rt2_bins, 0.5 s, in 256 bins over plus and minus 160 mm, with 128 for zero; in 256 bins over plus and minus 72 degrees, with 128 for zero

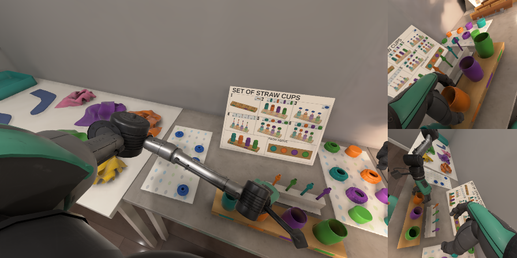R 433 -272 323, 3 0 -100, 38 92 1, 65, tips 15 7 125, 24 87 126, 7 86 125, -10 40 66, -21 39 60. L 354 -59 79, 1 -1 -100, -92 38 -1, 65, tips 15 -7 125, 24 -87 126, 6 -86 125, -10 -40 62, -21 -40 57. Base. Head 28 42. Camera 80 38 614, 64 34 -68, 46 -89 -1

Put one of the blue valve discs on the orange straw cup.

0 128 128 128 128 128 128 83 128 128 128 128 128 128 128 128 128 128 128 128 128 128 128 128 128 138 128 128 128 84 128 128 128 128 128 128 128 128 128 128 128 131 128 128 128 128 128 128 128 128
